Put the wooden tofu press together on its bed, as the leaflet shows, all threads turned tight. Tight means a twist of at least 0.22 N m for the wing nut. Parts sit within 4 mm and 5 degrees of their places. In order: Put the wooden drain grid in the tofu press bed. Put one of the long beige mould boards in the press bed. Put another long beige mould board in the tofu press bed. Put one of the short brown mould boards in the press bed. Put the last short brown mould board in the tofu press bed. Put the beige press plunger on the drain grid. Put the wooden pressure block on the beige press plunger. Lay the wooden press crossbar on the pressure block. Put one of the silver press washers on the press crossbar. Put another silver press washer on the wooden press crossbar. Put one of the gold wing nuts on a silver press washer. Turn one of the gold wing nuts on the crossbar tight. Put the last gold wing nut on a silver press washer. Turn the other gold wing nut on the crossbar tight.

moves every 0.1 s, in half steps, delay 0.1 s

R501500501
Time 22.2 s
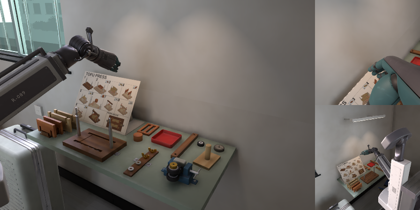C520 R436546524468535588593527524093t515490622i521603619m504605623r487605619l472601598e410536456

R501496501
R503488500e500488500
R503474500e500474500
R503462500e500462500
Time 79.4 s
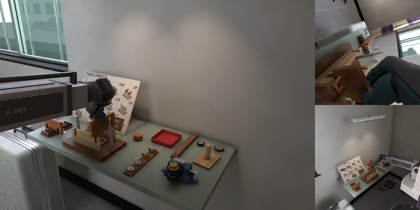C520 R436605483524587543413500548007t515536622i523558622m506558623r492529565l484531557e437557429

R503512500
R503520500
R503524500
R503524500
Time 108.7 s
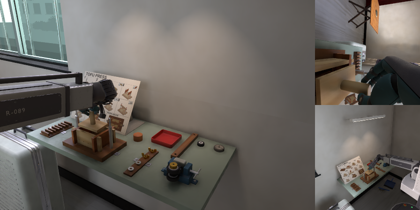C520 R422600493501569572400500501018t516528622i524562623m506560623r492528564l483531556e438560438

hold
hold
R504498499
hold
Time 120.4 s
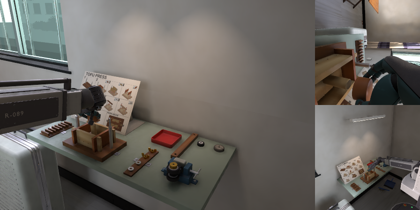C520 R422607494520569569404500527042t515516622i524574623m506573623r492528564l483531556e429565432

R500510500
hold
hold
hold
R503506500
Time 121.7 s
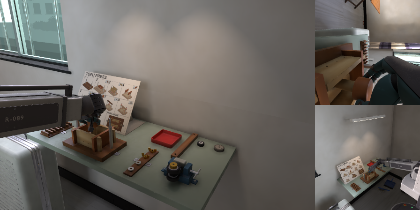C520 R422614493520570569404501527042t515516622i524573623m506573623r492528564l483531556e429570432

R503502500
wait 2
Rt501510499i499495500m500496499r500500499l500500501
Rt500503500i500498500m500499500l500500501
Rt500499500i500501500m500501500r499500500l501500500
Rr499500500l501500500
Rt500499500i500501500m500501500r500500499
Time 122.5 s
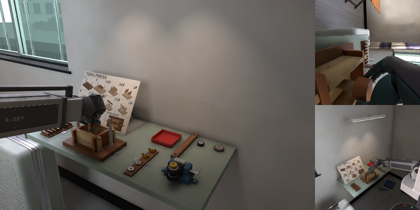C520 R422614493520570569404501527045t515515622i524575623m506574623r492528565l483530556e429570432

Ri500501500m500501500r501500500
Rt500497500i500503500m500503500
Rt500494500i500508500m500509500r500500503l500500505
Rt500492500i500511500m500511500r499499505
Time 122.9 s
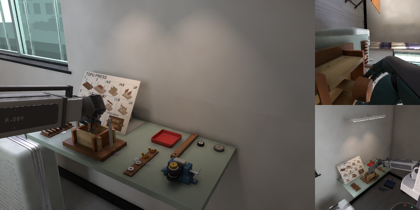C520 R422614493520570569404501527054t515510622i524580623m506580623r493528566l483530558e429570432

Rt500495500m500509500r499501508l499501510
Rt500499500l499501507
hold
Rr500501503l500501502
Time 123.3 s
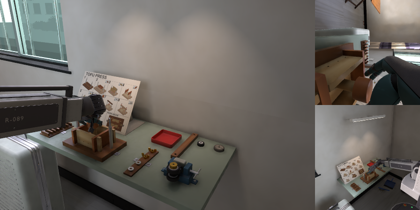C520 R422614493520570569404501527063t515508622i524587623m506587623r492530575l482531566e429570432

Rr500501503l500501502
Rl500501502
Rr499501503l500501505
hold
R503496500t500502500i500499500m500498500
R503470500t500505500i500495500m500495500l500500501
R503438500t500509500i500492500m500491500
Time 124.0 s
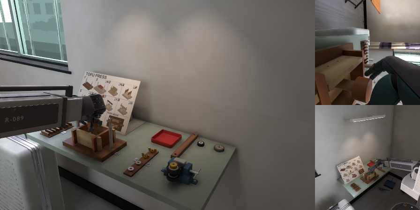C520 R422611494520570569404501527060t515509622i524585623m506585623r491531579l482532570e429568432

R503410500t500511500i500490500m500493500
R506390500500504503500t500508500i500496500m500495500
R516384502497514508500i500496500m500496500
R530390502496526513500t500496500i499498500r500500499
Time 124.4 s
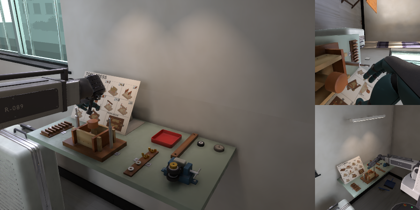C520 R423589493521571567405498532042t515520622i524577623m506577623r491531579l482532570e429550431

R545416504494540520500t500501499i499494499m500495499r500499497l501500498
R555446505492550524500t500497500i500499500m500499500r500500499l501500500
R562470507491554525500t500502500
R564484506490556527500t500502500i501500500m501500500
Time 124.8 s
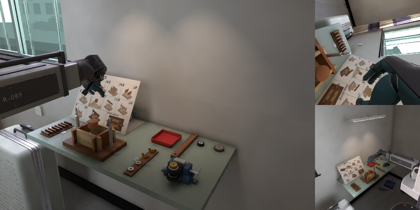C520 R434576494529579553423487562041t515518622i524575623m506574623r491531578l482532569e431539430

R562490504490556527500t501508499i500496500m500497500r500500497l501500499
R561492505491556525500t500501500i499500500m500501500r500501500l500501501
R564492506491556525500i500502500
R564490506491554525500i500503500r500500501
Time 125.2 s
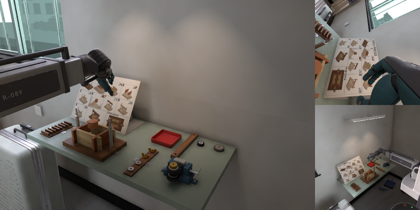C520 R447574494530589534458480589037t515521622i523574623m506574623r491532578l482532570e435535432

R564490506491554525500l500500501
R565492504490556524500
R565492504490556524500
R564492506491554525500r500500499
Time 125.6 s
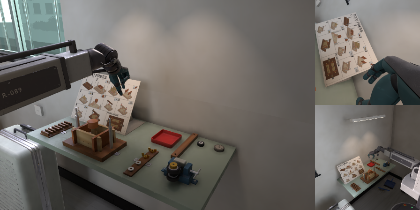C520 R461572494522596516501483599040t515520622i524575623m506575623r491531579l482532570e440531437

R565494504491554525500
R569500503491556525500
R571510501495558521500
R572518503500558520500
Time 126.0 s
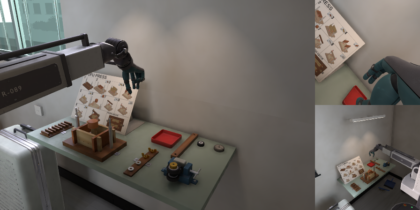C520 R474572494507600505544493590040t515520622i524575623m506575623r491531578l482532570e449527444

R574532501505558517500
R575544500508558511500
R576554499513558507500
R576562499515558505500
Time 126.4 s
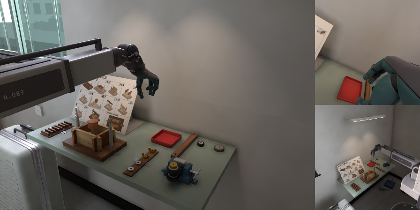C520 R490581495499599510578494562040t515520622i524575623m506575623r491531578l482532570e457534449

R574566499517558503500
R574568499517558503500
R575570497517560503500
R575570497516560502500
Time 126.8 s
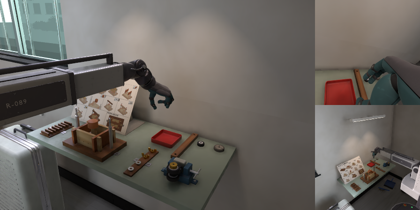C520 R506595495503597523597492521040t515520622i524575623m506575623r491531578l482532570e464548454

R574568499516558502500
R574570501517558503500
R574572499517558503500
R571574499516558502500
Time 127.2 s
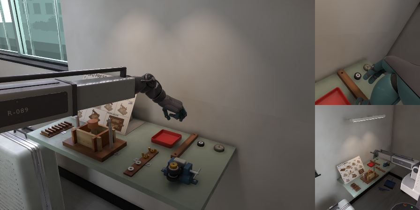C520 R523610495512594532597495476040t515520622i524575623m506575623r491531578l482532570e474562462

R561584500513550502500
R548594501510538502500
R530582499507522502500
R511560500503510500500
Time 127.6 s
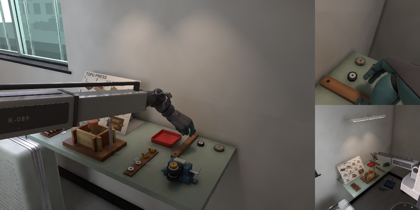C520 R533628495521591535586500449040t515520622i524575623m506575623r491531578l482532570e483579469

R501530499
hold
hold
R500500500
hold
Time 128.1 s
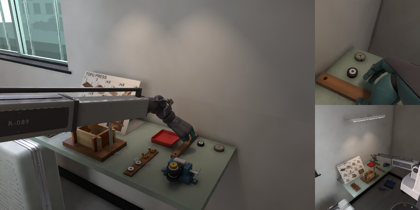C520 R533632495521591535586500448040t515520622i524575623m506575623r491531578l482532570e483582470

hold
hold
R500502500
hold
R500500500
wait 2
R500516500
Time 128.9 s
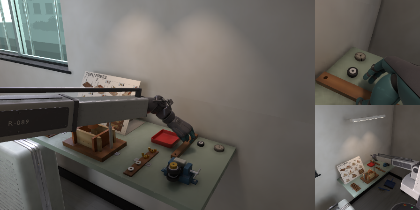C520 R533632495521591535586500448040t515520622i524575623m506575623r491531578l482532570e483582470

R501532501500498500500
R501538501
R501532501
R501520501
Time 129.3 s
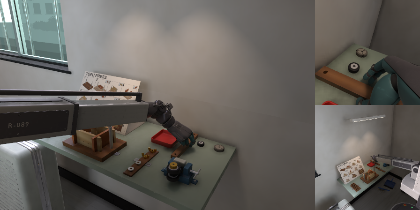C520 R533640495521591535586499449040t515520622i524575623m506575623r491531578l482532570e483589470

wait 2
Rt500502500i500498500m500499500
Rt500505500i500495500m500496500
hold
Rt500504500i500495500m500495500
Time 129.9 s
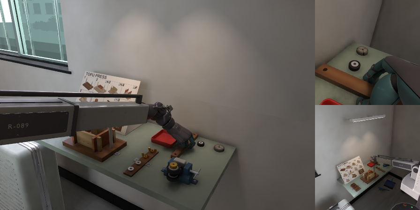C520 R533640496521591535586499449035t515523622i524572623m506574623r491531578l482532570e483589470

Rt500504500i500495500m500495500
Rt500504500i500495500
Rt500504500i500499500m500495500
Rt500499500m500495500
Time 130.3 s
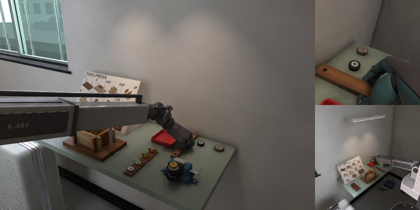C520 R533640496521591535586499449027t515526622i524568623m506569623r491531578l482532570e483589470

Rt500503499i500497500m500499500
R500502500t500508498i499494499m500498499r500499498l501500499
Rt501514496i499492499m500496498r500499496l502499496
Rt501514496m500495498
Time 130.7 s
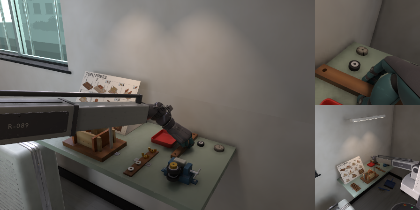C520 R533640496521591535586499449026t515526622i524567623m506568623r491531577l482532569e483589470

Rt501514496i499492498m500494498r500499496l502499496
Rr500499496l501499496
Rm499494498r500499496l501499496
Rr500499496l501499496
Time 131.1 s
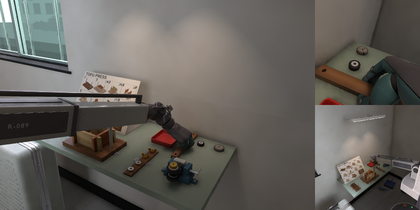C520 R533640496521591535586499449025t515527622i524567623m507568623r491530573l483531563e483589470

Rr500499496l501500496
R500496500
R494470500500496500500r500499496l500500498
R486438503500492500500t502513496r500499496l500500498
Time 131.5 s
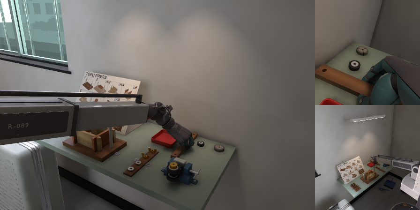C520 R533637496521591535587499450025t515527622i524567623m506567623r492529569l484530559e482587470

R459418506500480500500
R432412513500468500500r500500496l500501499
R416414514500460500500
R413416517499458501500
